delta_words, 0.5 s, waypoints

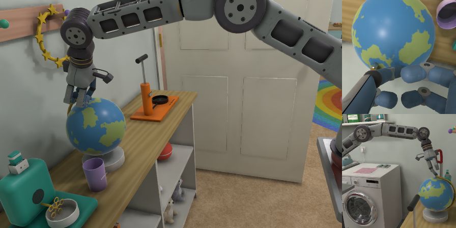R -295 299 769, -26 90 35, -23 29 -93, 0, tips 0 0 147, 18 11 108, -18 11 108, -18 -11 108. Camera 562, -3 43 90, 100 7 0

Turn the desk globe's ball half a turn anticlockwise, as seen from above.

R down 11 away 4t500499500i500500500m500500500r500500500
